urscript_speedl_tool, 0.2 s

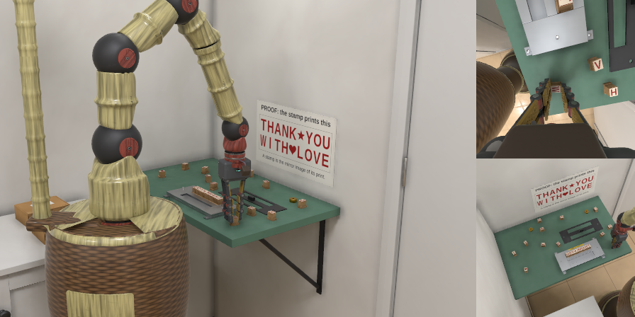R -8 689 1759, -1 100 -1, 90 1 44, 21. Camera 723, 0 28 96, 100 -1 0

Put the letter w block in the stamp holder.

speedl(in_tool([0.011, 0.001, -0.136, 0.00, 0.00, 0.00]), a=5)
rq_move(235)
